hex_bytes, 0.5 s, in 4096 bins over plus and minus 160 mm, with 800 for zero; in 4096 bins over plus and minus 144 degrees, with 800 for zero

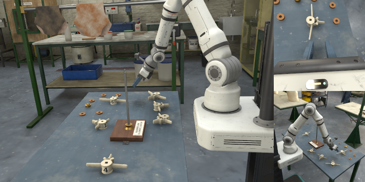R -33 435 1370, -59 77 24, 21 -14 97, 31. Base. Camera 557, -2 33 94, 100 6 0

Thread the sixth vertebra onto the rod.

98E694C7F7FD82689EB6D800800800
